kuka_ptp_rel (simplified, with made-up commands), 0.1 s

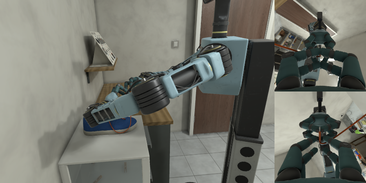R joints 48 23 -67 95 -49 28 -42, 438 164 239, 1 100 1, -58 1 -81, 12, tips 19 -14 131, 19 15 131, -19 15 131, -19 -15 131. L joints 71 53 -99 70 8 93 -83, 452 169 230, -28 -94 19, 58 -1 81, 0, tips 19 5 109, 19 -6 109, -19 -5 108, -19 5 109. Torso joints 785. Base. Camera 112 880 500, 36 -88 -33, -93 -36 -5

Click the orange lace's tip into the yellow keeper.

R: GRIP(4.0)
R: SET_thumb({thumb_x 0.0, thumb_y 2.5, thumb_z 0.0})
R: SET_index({index_x 0.0, index_y -3.0, index_z 0.0})
R: SET_middle({middle_x 0.0, middle_y -3.0, middle_z 0.0})
R: SET_ring({ring_x 0.0, ring_y 3.0, ring_z 0.0})
